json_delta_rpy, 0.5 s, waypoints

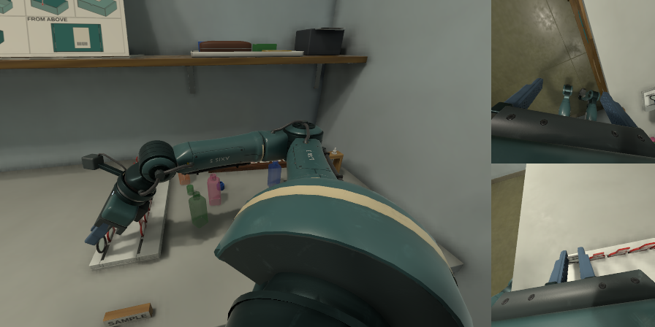R 463 -243 76, 57 42 -71, 60 -80 1, 19. L 520 169 247, 0 0 -100, 0 -100 0, 110. Base. Head -67 29. Camera 65 -83 407, 34 -80 -49, -92 -39 0

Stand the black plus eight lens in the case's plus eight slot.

{"right": {"position": {"x": -23.5, "y": -60.1, "z": 52.7}, "rotation": {"roll": 0.0, "pitch": -0.1, "yaw": -6.5}, "grip": 0.15}, "left": {"position": {"x": -0.3, "y": 0.0, "z": 0.2}}, "base": {"forward": -0.1, "left": 0.1, "turn_left": 0.0}}
